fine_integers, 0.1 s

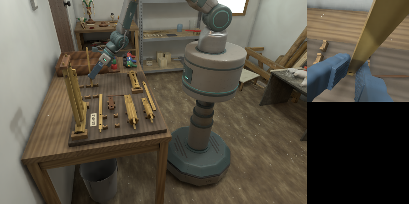R 709 1 856, 68 18 -72, -2 -97 -25, 14. Base. Camera 587 1023 1356, -18 -81 -56, -98 20 2
70945,96,85586,-27074,1601,-10508,1383,0,0,0

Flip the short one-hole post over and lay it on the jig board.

70987,113,85342,-27072,1597,-10510,810,10,10,0
